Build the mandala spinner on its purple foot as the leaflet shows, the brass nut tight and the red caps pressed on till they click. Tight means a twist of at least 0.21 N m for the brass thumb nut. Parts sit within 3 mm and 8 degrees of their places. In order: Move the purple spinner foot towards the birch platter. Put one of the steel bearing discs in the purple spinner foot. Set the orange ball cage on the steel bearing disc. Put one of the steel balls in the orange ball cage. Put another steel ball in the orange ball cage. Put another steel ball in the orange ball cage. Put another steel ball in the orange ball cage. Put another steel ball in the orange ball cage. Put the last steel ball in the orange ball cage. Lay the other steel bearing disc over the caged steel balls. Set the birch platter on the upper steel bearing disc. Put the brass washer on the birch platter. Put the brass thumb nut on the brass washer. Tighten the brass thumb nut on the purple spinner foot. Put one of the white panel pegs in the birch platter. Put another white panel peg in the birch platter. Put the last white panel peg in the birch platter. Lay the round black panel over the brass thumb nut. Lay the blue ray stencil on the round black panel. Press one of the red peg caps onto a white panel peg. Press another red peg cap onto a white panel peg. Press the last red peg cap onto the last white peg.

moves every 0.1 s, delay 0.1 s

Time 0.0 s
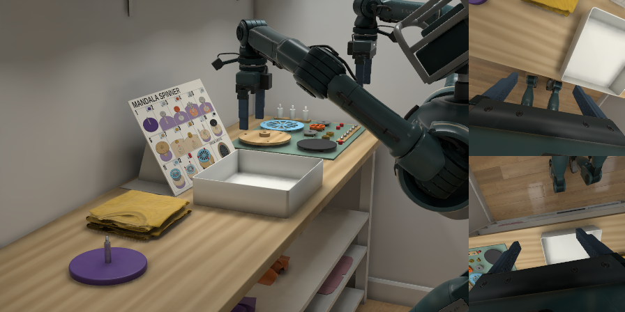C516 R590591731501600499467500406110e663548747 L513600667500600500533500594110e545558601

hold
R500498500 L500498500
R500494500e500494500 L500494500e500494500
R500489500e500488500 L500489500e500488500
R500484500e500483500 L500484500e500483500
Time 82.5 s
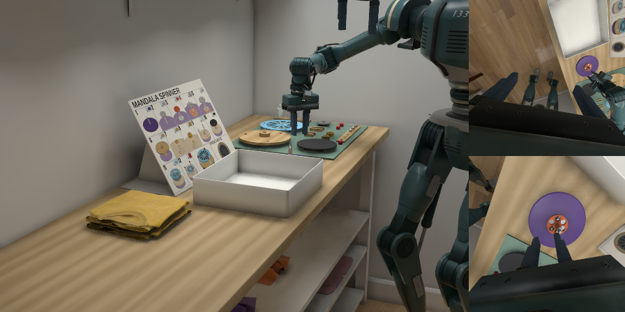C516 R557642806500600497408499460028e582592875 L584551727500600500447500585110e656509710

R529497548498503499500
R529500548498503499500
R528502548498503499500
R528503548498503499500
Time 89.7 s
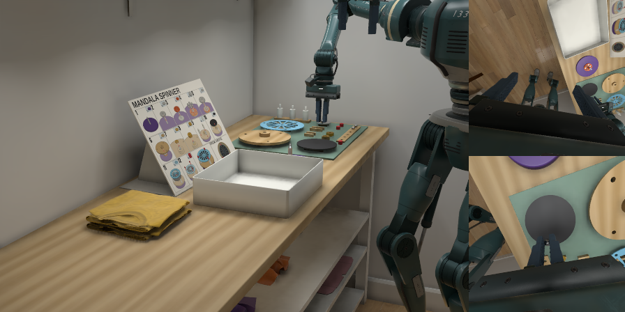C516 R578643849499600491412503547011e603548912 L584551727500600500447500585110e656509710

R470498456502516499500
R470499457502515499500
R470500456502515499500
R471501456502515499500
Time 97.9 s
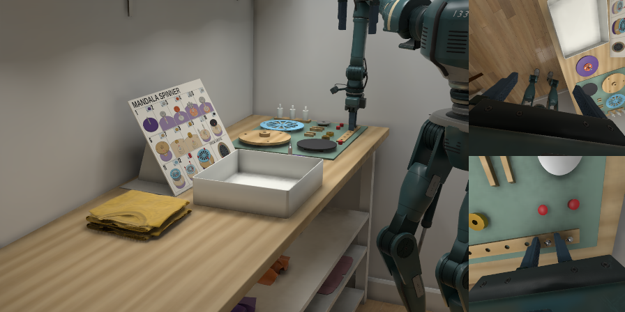C516 R616664912500600500534500594028e623535919 L584551727500600500447500585110e656509710

hold
R500500501500500500471
hold
R500500500
hold
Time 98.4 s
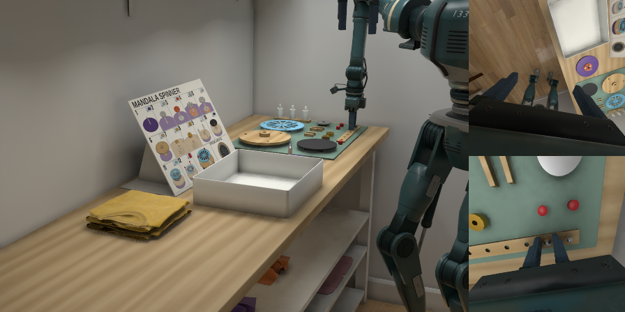C516 R616664912500600500534500594018e623535919 L584551727500600500447500585110e656509710

hold
hold
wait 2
R499489498
R496479495e496478492
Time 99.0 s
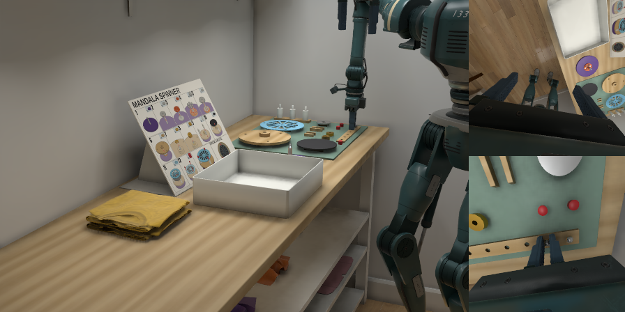C516 R616664912500600500534500594012e623535919 L584551727500600500447500585110e656509710

R488476483e491478489
R479481470e488484490
R473486461e487493492
R470490457e488500496
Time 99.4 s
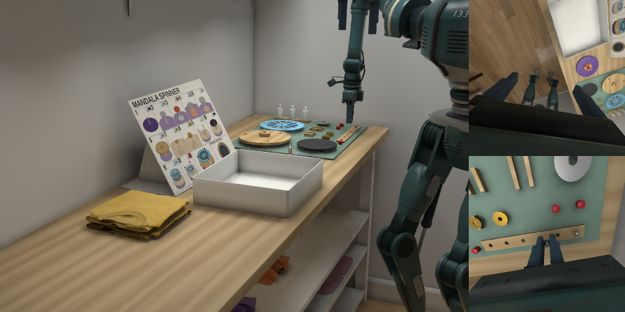C516 R613657907500600500534500594011e620527915 L584551727500600500447500585110e656509710

R468493455e488508499
R468494455e489514501
R468495455e488520502
R468495455
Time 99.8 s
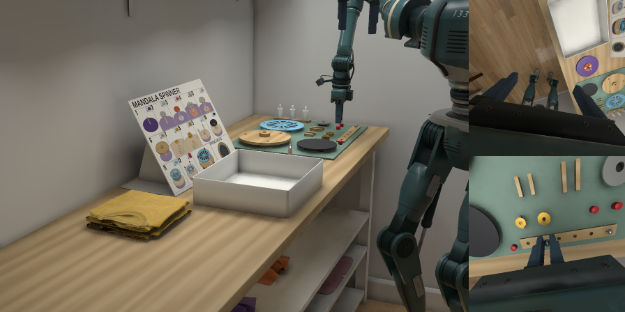C516 R600652889500600500533499594011e615529914 L584551727500600500447500585110e656509710

R468495455499501501500
R468496455
R468496455
R468496455
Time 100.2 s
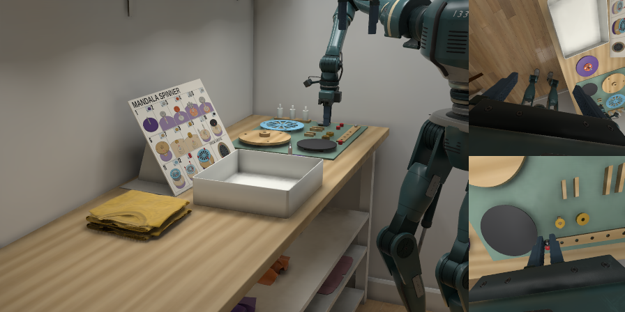C516 R587650870500600500534500594011e609542915 L584551727500600500447500585110e656509710

R469496456
R469496456
R469496456
R469496456500501500500
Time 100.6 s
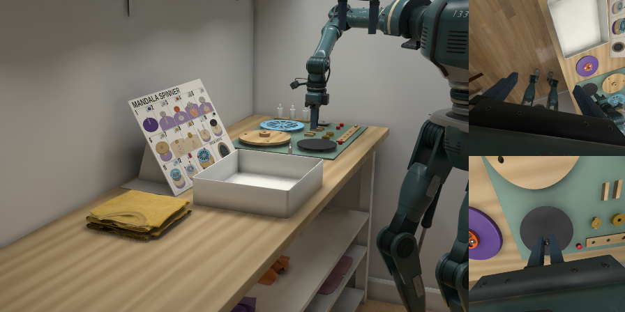C516 R571649848500600500533500594011e599560910 L584551727500600500447500585110e656509710

R469496455
R469496455500500500500
R469496456e475526459
R469497456
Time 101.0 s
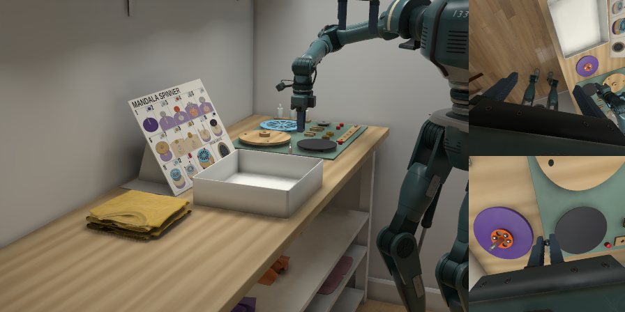C516 R560647832500600500534500594011e589577896 L584551727500600500447500585110e656509710

R469498455
R471500458499500500500
R476502466
R483504476
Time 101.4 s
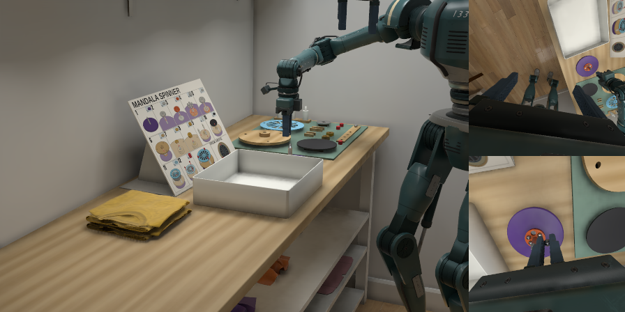C516 R545646811500600500534500594011e579585877 L584551727500600500447500585110e656509710

R491503488
hold
hold
hold
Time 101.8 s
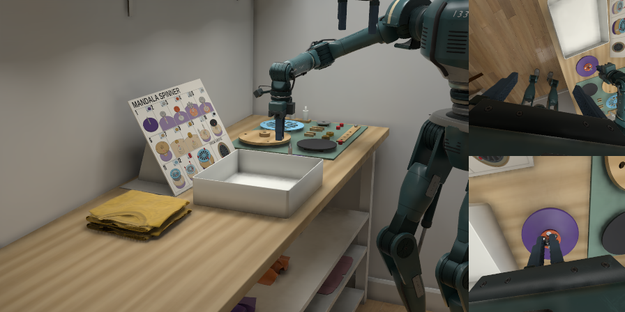C516 R540647804500600500534500594011e577587869 L584551727500600500447500585110e656509710

R502501500
R504503499
R504505499
R504508499
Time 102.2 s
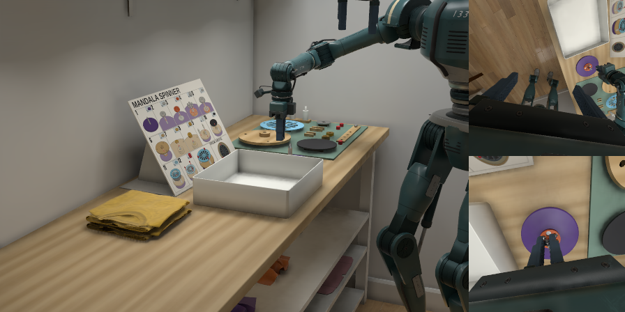C516 R541647804499600500534500594011e577587870 L584551727500600500447500585110e656509710

R504512499
R504515499
R502520499
R501523500
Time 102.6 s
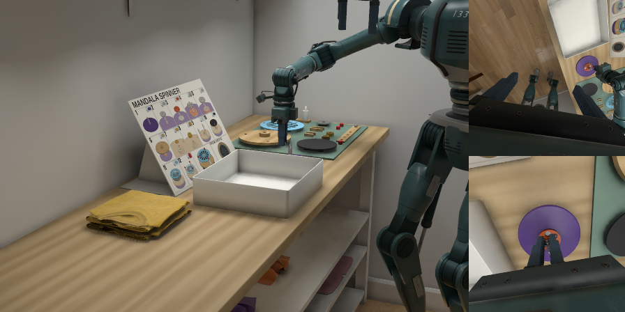C516 R542652803500600500534500594011e578589869 L584551727500600500447500585110e656509710

R501518499
R500510500
R500506500
R500505500
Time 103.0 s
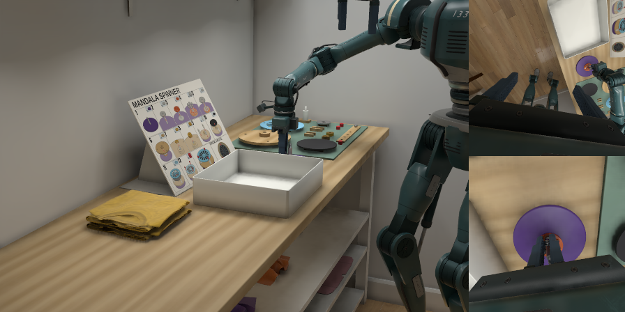C516 R543659803500600500534500594011e579592868 L584551727500600500447500585110e656509710

hold
hold
hold
R500500500501500500510
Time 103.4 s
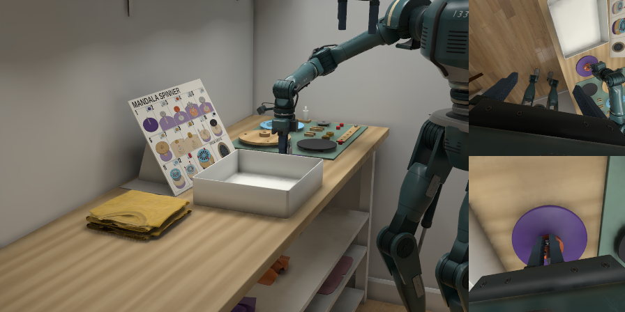C516 R543661803500600500534500594011e579592868 L584551727500600500447500585110e656509710

R500500500501500500507
R500500500500500500500
hold
hold
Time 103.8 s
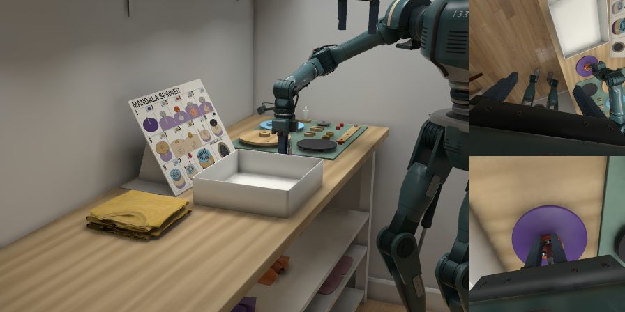C516 R543661803500600500534500594018e579592868 L584551727500600500447500585110e656509710

hold
hold
R499487501
R498474501
R498468504
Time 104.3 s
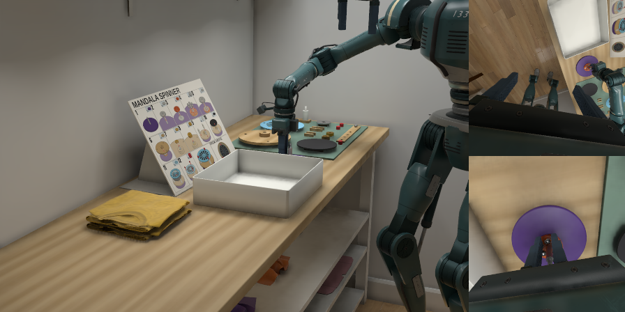C516 R543659803500600500534500594018e579592868 L584551727500600500447500585110e656509710

R502471509
R511478521
R521487533
R528494542
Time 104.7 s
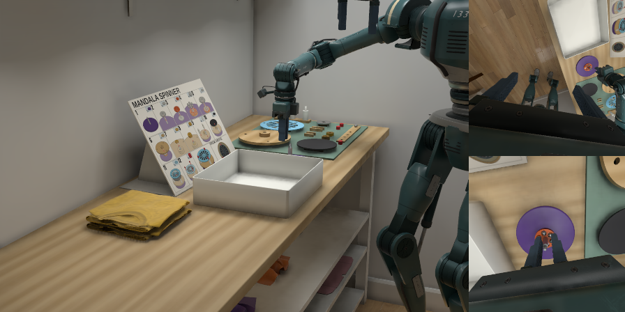C516 R544647808499600500534500594018e579586875 L584551727500600500447500585110e656509710

R530498544
R530500543
R530502543
R530503544
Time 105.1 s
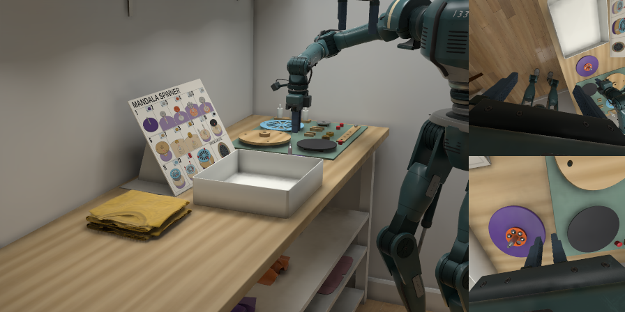C516 R556645826499600500534500594018e587579894 L584551727500600500447500585110e656509710

R530503544
R531503544
R531503543500500500500
R530503543
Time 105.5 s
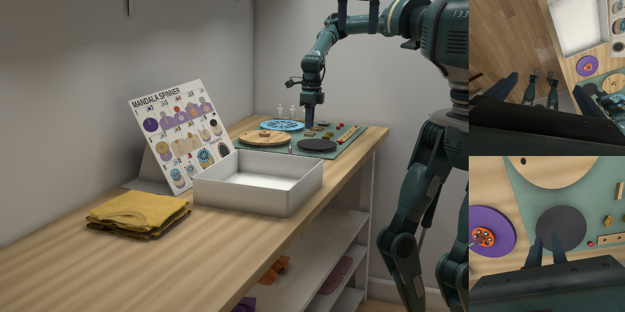C516 R568646842500600500534500594018e598563909 L584551727500600500447500585110e656509710

R530504544
R531504544
R531503544501499500500e522460505
R530503544
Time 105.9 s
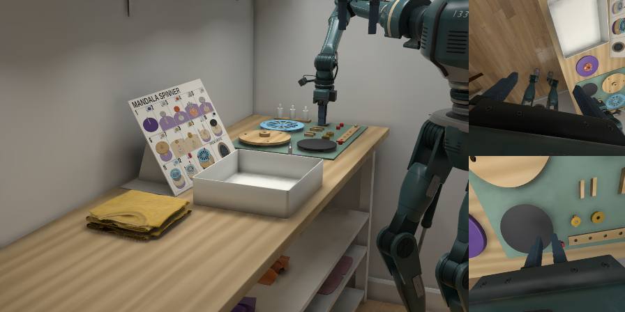C516 R583648863500600500534500594018e607543914 L584551727500600500447500585110e656509710

R531503544
R531504545
R531503544
R531503544
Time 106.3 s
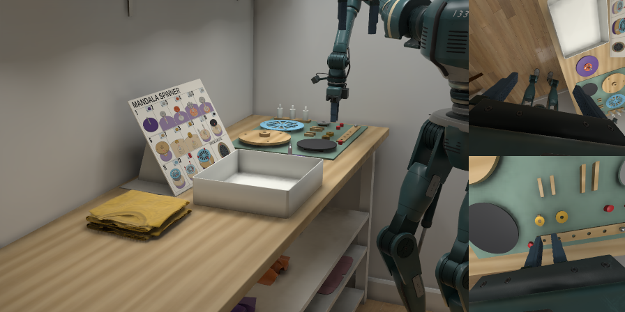C516 R594649880500600500534500594018e615529914 L584551727500600500447500585110e656509710

R531503544500500499500
R530504544
R530504544
R531505544
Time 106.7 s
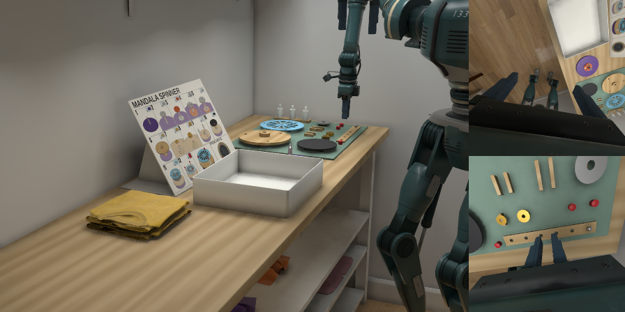C516 R609650901500600500534500594018e620522913 L584551727500600500447500585110e656509710

R529505541
R523505533
R516505523
R509503512
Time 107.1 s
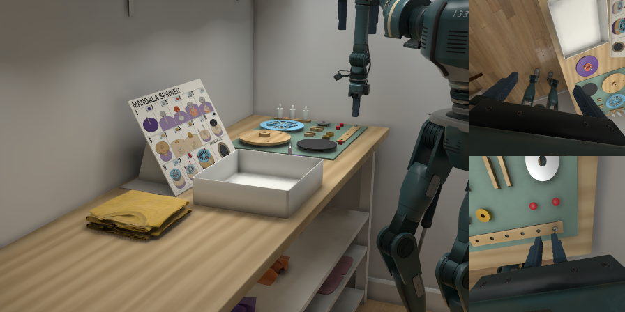C516 R621652917500600500534500594018e623522914 L584551727500600500447500585110e656509710

hold
hold
R500500500
R500500500500500500510
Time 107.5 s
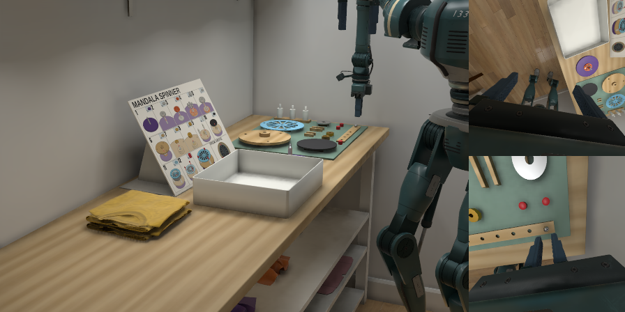C516 R623653920500600500534500594018e624523915 L584551727500600500447500585110e656509710

hold
hold
hold
R500502500
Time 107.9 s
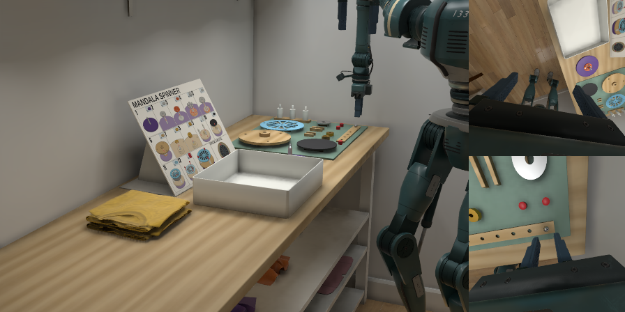C516 R623653920500600500534500594028e624523915 L584551727500600500447500585110e656509710

R499509500
R499517500
R499520500501499500500
R500519500
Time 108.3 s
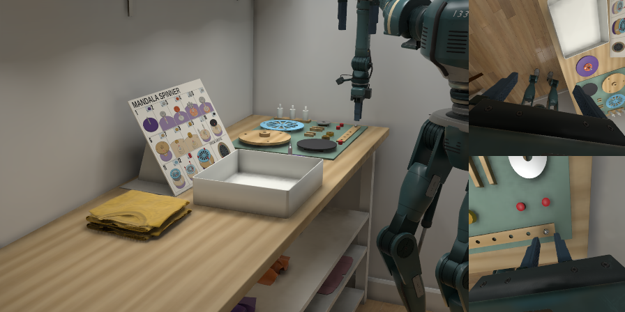C516 R623658920500600500534500594028e625527917 L584551727500600500447500585110e656509710

R500516500500500500500
R500513500
R500508500
hold
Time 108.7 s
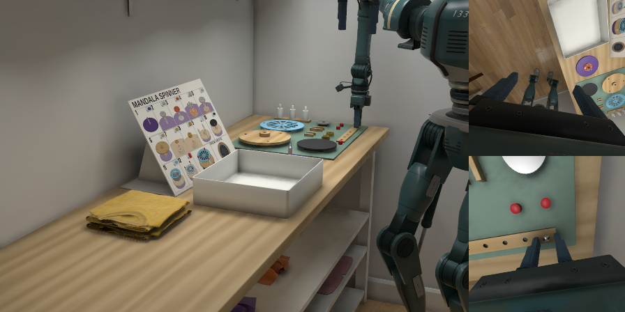C516 R623664921500600500534500594028e627534920 L584551727500600500447500585110e656509710

R500501500
hold
R500501500500500500471
hold
hold
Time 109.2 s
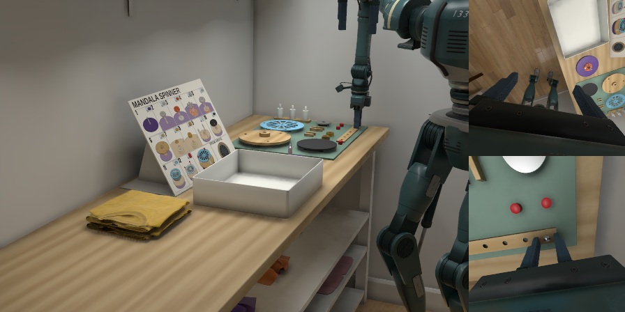C516 R622664920500600500534501594024e627534920 L584551727500600500447500585110e656509710

hold
hold
hold
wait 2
R499490500
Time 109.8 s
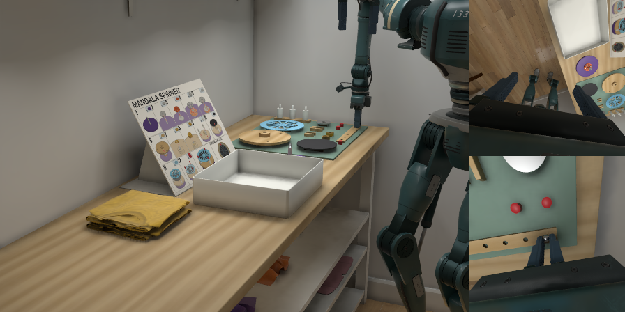C516 R623664920500600500534500594012e627534920 L584551727500600500447500585110e656509710

R497480496
R491477482e492477490
R483480469e493482491
R478486460
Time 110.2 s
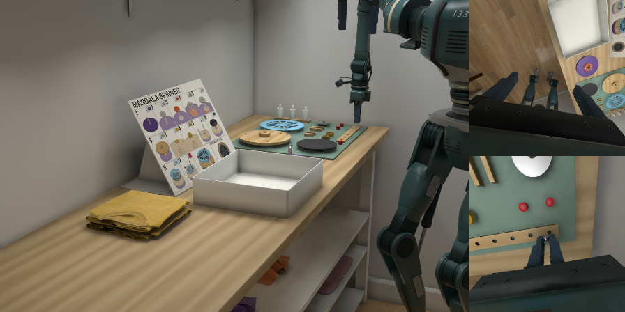C516 R621658917500600500534500594012e626528917 L584551727500600500447500585110e656509710

R476490456
R475493453
R475494453
R475496453
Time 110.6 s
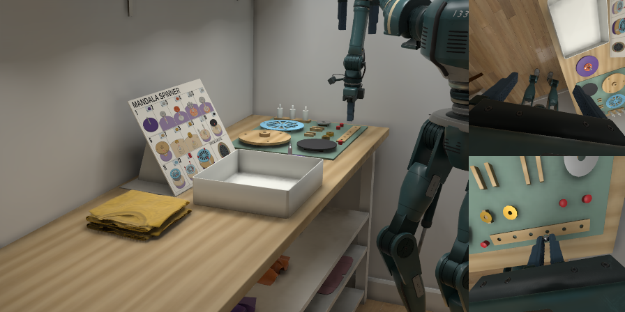C516 R611653899500600500533500594011e625526916 L584551727500600500447500585110e656509710

R474496453
R474496453
R474496453
R475496453
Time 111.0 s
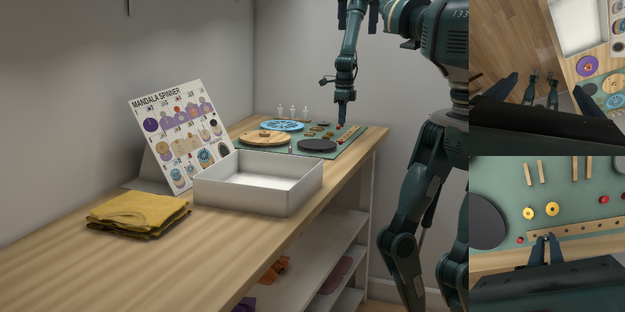C516 R600651879500600501533499594011e619534918 L584551727500600500447500585110e656509710

R475497453
R474497452499501500500
R474496453
R475496453
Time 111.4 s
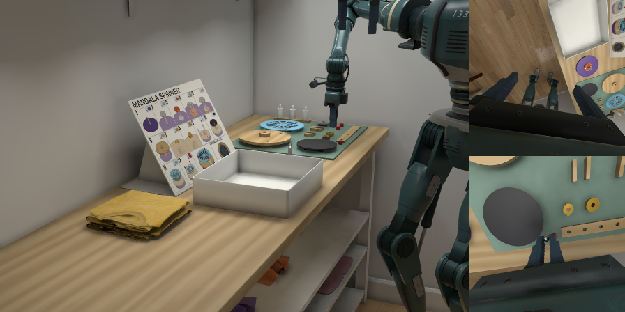C516 R590650859500600500533500594011e608548916 L584551727500600500447500585110e656509710

R475496453
R475496453
R476496454
R475497453
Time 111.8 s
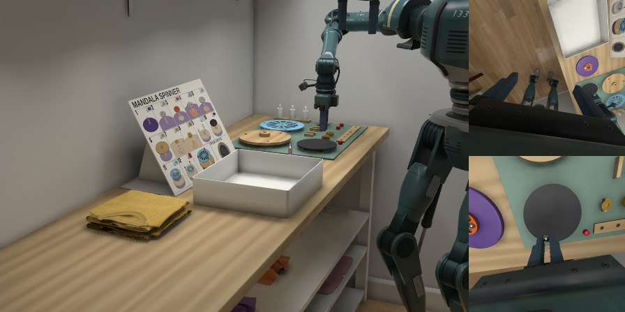C516 R579648840501600500533499594011e595564907 L584551727500600500447500585110e656509710

R475497453
R475497453
R475497454e476517458
R476498454
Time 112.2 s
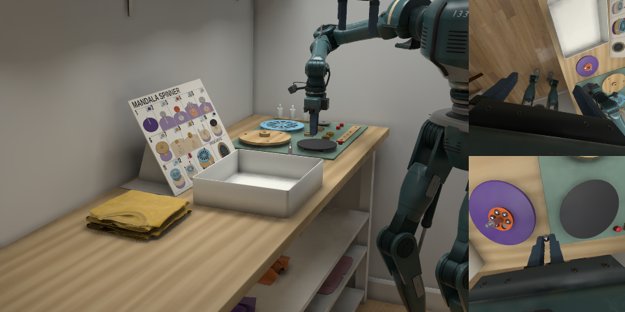C516 R568647820500600501533499594011e584576891 L584551727500600500447500585110e656509710

R477500456
R481502465
R486503475
R493502488
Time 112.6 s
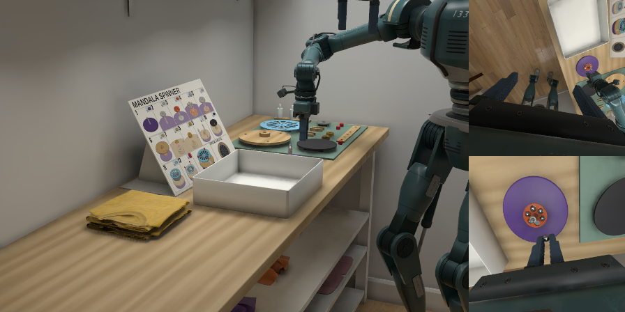C516 R559647802500600501533499594011e576581874 L584551727500600500447500585110e656509710

hold
R500500500
hold
R500501500
